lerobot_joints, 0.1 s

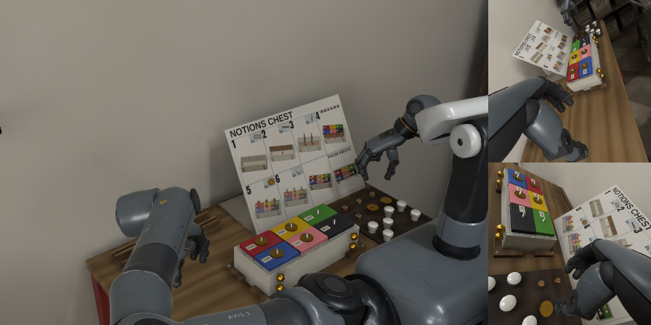R joints 25 76 -11 96 102 -73 -37, 569 -388 143, 0 1 -100, 61 80 0, 43, tips 17 17 124, 26 76 125, 6 77 124, -13 41 66. L joints 90 116 -83 136 125 -51 -28, 438 260 209, 1 0 -100, -52 85 0, 66, tips 17 -6 124, 27 -88 125, 6 -88 125, -13 -40 67. Torso joints 590. Base. Camera -333 623 936, 73 -47 -50, -54 -84 0
{"right_j1.pos": 24.9, "right_j2.pos": 76.0, "right_j3.pos": -11.5, "right_j4.pos": 95.8, "right_j5.pos": 102.0, "right_j6.pos": -73.5, "right_j7.pos": -37.1, "right_grip.pos": 45, "right_thumb_x.pos": 17.0, "right_thumb_y.pos": 16.7, "right_thumb_z.pos": 124.0, "right_index_x.pos": 26.2, "right_index_y.pos": 76.2, "right_index_z.pos": 124.6, "right_middle_x.pos": 5.6, "right_middle_y.pos": 76.8, "right_middle_z.pos": 124.2, "right_ring_x.pos": -13.1, "right_ring_y.pos": 40.6, "right_ring_z.pos": 66.2, "left_j1.pos": 90.1, "left_j2.pos": 116.3, "left_j3.pos": -82.7, "left_j4.pos": 136.0, "left_j5.pos": 125.3, "left_j6.pos": -50.5, "left_j7.pos": -27.9, "left_grip.pos": 68, "left_thumb_x.pos": 16.6, "left_thumb_y.pos": -5.7, "left_thumb_z.pos": 123.8, "left_index_x.pos": 27.3, "left_index_y.pos": -87.8, "left_index_z.pos": 125.0, "left_middle_x.pos": 5.6, "left_middle_y.pos": -87.6, "left_middle_z.pos": 124.5, "left_ring_x.pos": -13.1, "left_ring_y.pos": -40.3, "left_ring_z.pos": 66.5, "t1.pos": 589.8, "forward.pos": 0.0, "left.pos": 0.0, "turn_left.pos": 0.0}

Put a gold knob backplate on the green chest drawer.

{"right_j1.pos": 29.2, "right_j2.pos": 73.8, "right_j3.pos": -12.5, "right_j4.pos": 84.4, "right_j5.pos": 102.0, "right_j6.pos": -78.1, "right_j7.pos": -46.0, "right_grip.pos": 46, "right_thumb_x.pos": 17.0, "right_thumb_y.pos": 16.6, "right_thumb_z.pos": 124.0, "right_index_x.pos": 26.7, "right_index_y.pos": 76.2, "right_index_z.pos": 124.6, "right_middle_x.pos": 5.6, "right_middle_y.pos": 76.8, "right_middle_z.pos": 124.2, "right_ring_x.pos": -13.2, "right_ring_y.pos": 40.6, "right_ring_z.pos": 66.3, "left_j1.pos": 90.1, "left_j2.pos": 116.2, "left_j3.pos": -82.7, "left_j4.pos": 136.0, "left_j5.pos": 125.3, "left_j6.pos": -50.6, "left_j7.pos": -27.9, "left_grip.pos": 69, "left_thumb_x.pos": 16.8, "left_thumb_y.pos": -5.7, "left_thumb_z.pos": 123.8, "left_index_x.pos": 27.8, "left_index_y.pos": -88.4, "left_index_z.pos": 125.0, "left_middle_x.pos": 5.6, "left_middle_y.pos": -87.6, "left_middle_z.pos": 124.5, "left_ring_x.pos": -13.2, "left_ring_y.pos": -40.3, "left_ring_z.pos": 66.6, "t1.pos": 589.8, "forward.pos": 0.0, "left.pos": 0.0, "turn_left.pos": 0.0}
